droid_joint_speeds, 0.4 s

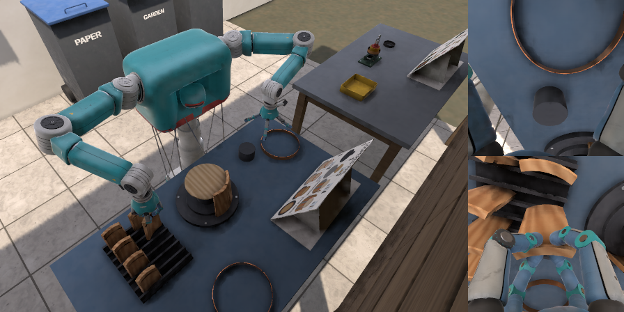R joints 82 88 -85 100 102 -83 -34, 426 -451 196, -8 -2 -100, 48 88 -6, 14, tips 0 -14 121, 15 0 121, 0 14 121, -14 0 120. L joints 79 64 -83 128 -96 77 116, 353 217 126, 1 0 -100, 82 57 1, 126, tips 0 105 99, 104 0 100, 0 -104 100, -104 0 100. Torso joints 440. Base. Camera 972 -570 1067, -48 44 -76, 67 74 1

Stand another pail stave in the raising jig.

[0.03, -0.25, 0.08, 0.05, -0.15, 0.03, -1.46, 1.00, 0.000, 0.000, 0.000, 0.000, 0.000, 0.000, 0.000, 0.000, 0.000, 0.000, 0.000, 0.000, 0.00, 0.00, 0.00, 0.00, 0.00, 0.00, 0.00, 0.00, 0.000, 0.000, 0.000, 0.000, 0.000, 0.000, 0.000, 0.000, 0.000, 0.000, 0.000, 0.000, 0.001, 0.000, 0.000, 0.000]
